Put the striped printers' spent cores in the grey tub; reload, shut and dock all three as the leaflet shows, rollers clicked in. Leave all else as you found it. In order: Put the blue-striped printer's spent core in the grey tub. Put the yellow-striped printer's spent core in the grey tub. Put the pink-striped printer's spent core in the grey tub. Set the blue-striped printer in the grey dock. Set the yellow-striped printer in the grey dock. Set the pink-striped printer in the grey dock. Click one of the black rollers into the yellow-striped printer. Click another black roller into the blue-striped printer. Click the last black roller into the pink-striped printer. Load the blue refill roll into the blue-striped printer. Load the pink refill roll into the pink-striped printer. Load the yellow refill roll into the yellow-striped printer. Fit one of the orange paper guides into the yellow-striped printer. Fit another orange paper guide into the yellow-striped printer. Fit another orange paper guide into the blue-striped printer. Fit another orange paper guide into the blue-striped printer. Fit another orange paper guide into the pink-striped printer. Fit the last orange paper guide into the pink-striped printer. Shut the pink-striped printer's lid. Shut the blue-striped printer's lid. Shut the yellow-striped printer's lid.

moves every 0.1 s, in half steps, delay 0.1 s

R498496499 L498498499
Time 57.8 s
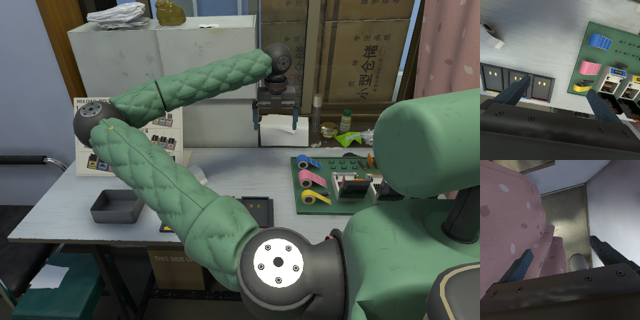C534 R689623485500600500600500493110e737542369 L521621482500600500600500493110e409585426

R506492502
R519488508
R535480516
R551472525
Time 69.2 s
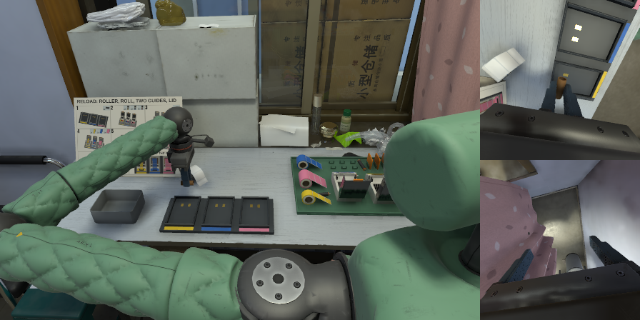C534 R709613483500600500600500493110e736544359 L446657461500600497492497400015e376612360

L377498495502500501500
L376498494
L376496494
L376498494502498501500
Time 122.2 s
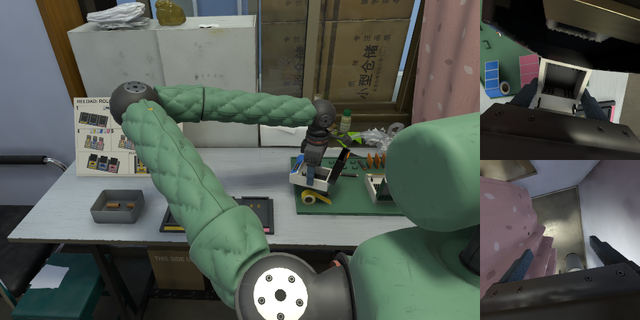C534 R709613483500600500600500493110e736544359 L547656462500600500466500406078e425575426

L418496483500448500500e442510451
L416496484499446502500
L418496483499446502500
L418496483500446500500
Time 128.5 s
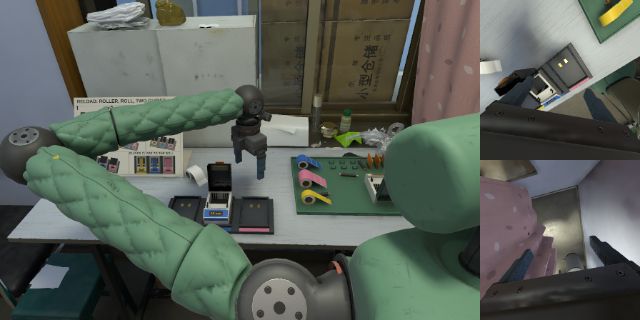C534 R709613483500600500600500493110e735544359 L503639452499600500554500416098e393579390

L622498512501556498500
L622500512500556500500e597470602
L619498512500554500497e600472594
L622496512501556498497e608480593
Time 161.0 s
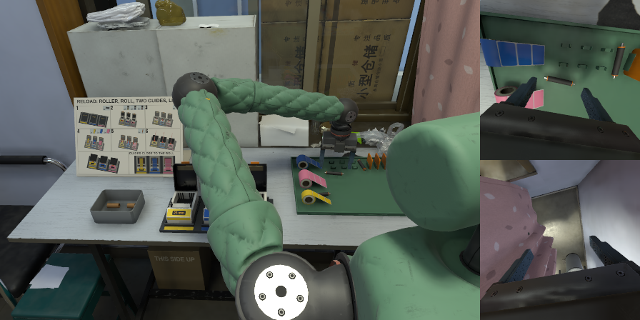C534 R709613483500600500600500493110e736544359 L578670493500600500598500480087e465578448

L497526498
L500518497e516514509
L500510497
L498504499
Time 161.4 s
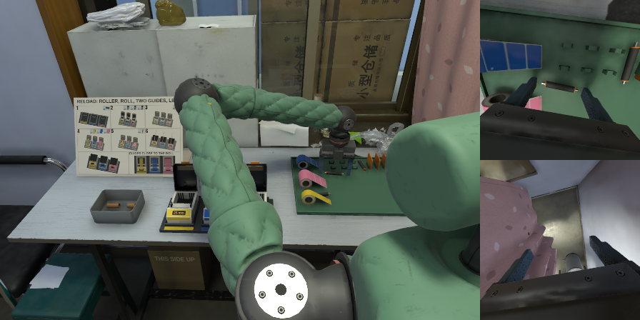C534 R709613483500600500600500493110e736544358 L578677493500600500598500480087e466581450

L498500499
hold
L498496499500502500460
L498496499500502500460
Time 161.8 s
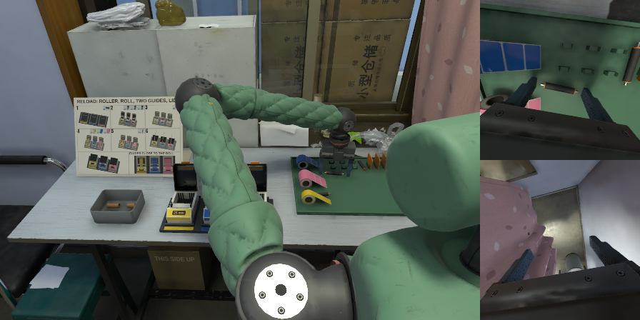C534 R709613483500600500600500493110e736544359 L578677493500600500598500480087e466581450

L500498497500500500460
L500498497500500500460
L498498499500500500490
L497496498500500500490
L497496498500500500490
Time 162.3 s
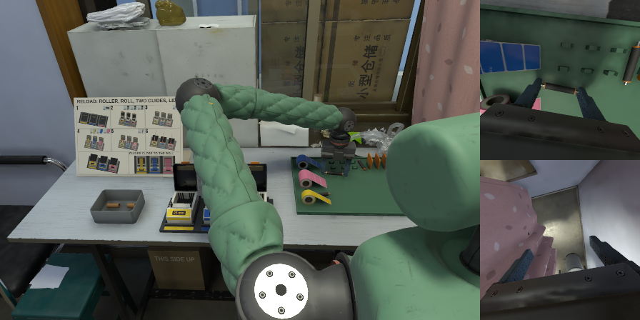C534 R709613483500600500600500493110e736544359 L578677493500600499598500479069e466581450

hold
hold
hold
L498498499
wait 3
L498482499
L497466498
L486448492
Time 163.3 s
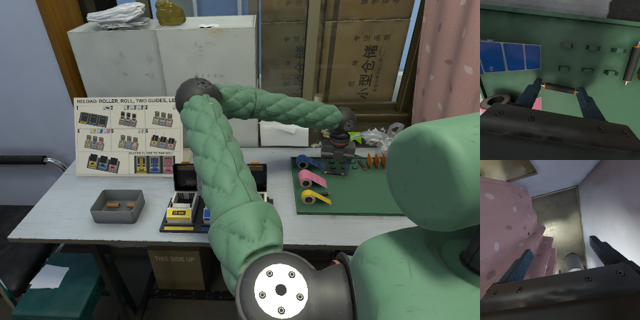C534 R709613483500600500600500493110e736544359 L578675493500600499598500479069e465580449

L468436487500498500500e475476484
L448424480e456468473
L433414476500498500500e443466463
L424408472500498500500e433468456
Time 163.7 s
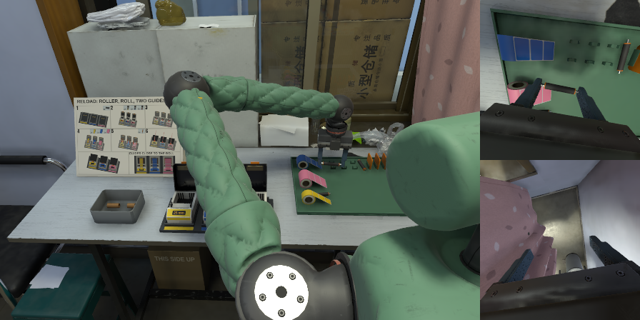C534 R709613483500600500600500493110e736544359 L572663491500600500598500480069e458574445

L419410469e430474454
L409420466499498502500e424476448
L401438463499496502500e419488444
L392458459e413504440
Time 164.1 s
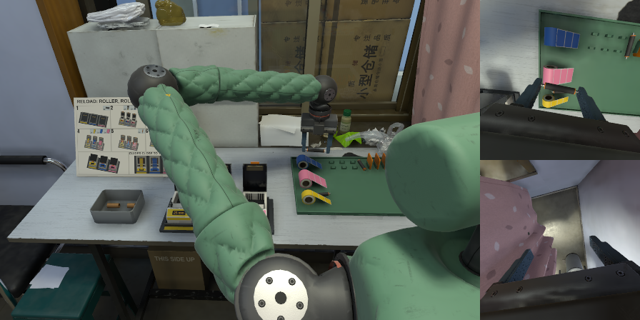C534 R709613483500600500600500493110e736544359 L554645485500600500598500481069e440566433

L383474457498496499500e408514433
L381488456e407524430
L381496456499496502500e411528428
L380500455499496502500e415534424
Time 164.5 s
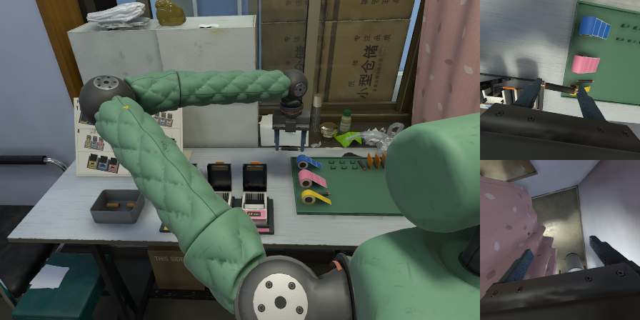C534 R709613483500600500600500493110e736544359 L530638476501600500599499484069e418568416

L380498455499496502500e415540419
L381500456e420544415
L383500457499496502500e426546412
L383500457e431554411
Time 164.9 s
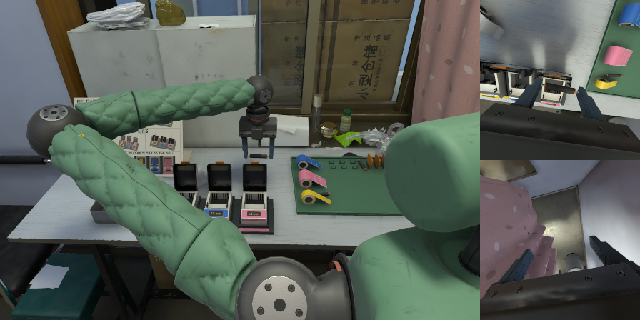C534 R709613483500600500600500493110e736544359 L504638467500600500599500486069e399576396

L386502457500496500500e440560412
L387510458e446564411
L397518462499498502500e456562421
L409528466499498502500e466554428
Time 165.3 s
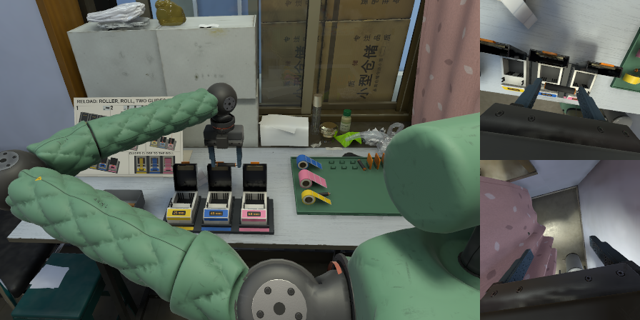C534 R709613483500600500600500493110e736544359 L479640457501600500599499489069e383589374

L419536469
L427540472499498502500
L432546475499496502500
L436548476
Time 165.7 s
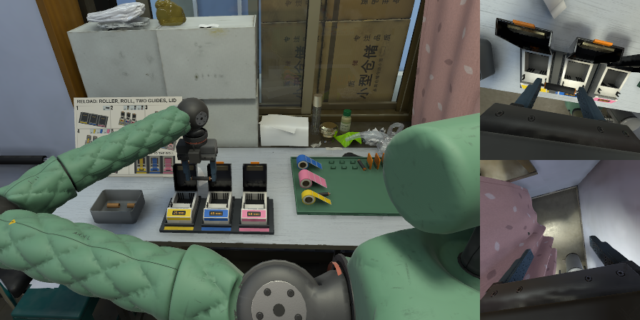C534 R709613483500600500600500493110e736544359 L459649450500600499600499491069e375606354

L442544475
L455536480500498500500
L468524487
L480514493
